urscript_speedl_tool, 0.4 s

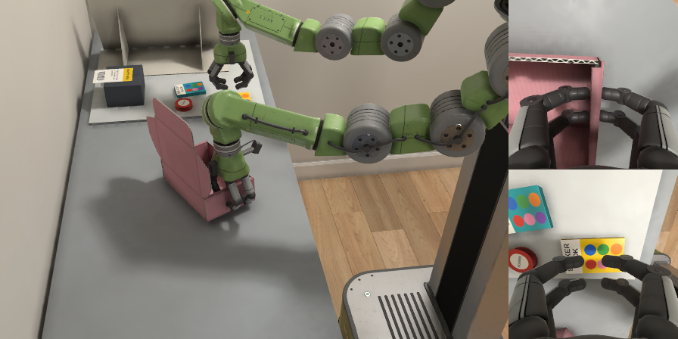R -68 925 1517, 0 100 -1, 99 0 17, 22, tips 19 -19 131, 18 19 130, -18 18 131, -18 -18 130. L -50 948 1034, 6 100 -7, 58 -9 -81, 11, tips 18 15 127, 18 -12 126, -18 -12 126, -18 14 128. Base. Camera 987, 0 63 77, 100 0 0

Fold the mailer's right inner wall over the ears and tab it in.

speedl(in_tool([0.001, 0.001, 0.002, 0.00, 0.00, -0.01]), a=5) # right
rq_move(211) # right
set_thumb([0.000, 0.000, 0.000]) # right
set_index([0.000, 0.000, 0.000]) # right
set_middle([0.000, 0.000, 0.000]) # right
set_ring([0.000, 0.000, 0.000]) # right
speedl(in_tool([0.004, 0.023, -0.121, 0.02, -0.02, 0.39]), a=5) # left
rq_move(217) # left
set_thumb([0.000, 0.005, 0.004]) # left
set_index([0.000, -0.012, 0.008]) # left
set_middle([0.000, -0.012, 0.008]) # left
set_ring([0.000, 0.008, 0.005]) # left
set_base([0.000, 0.000, 0.000])
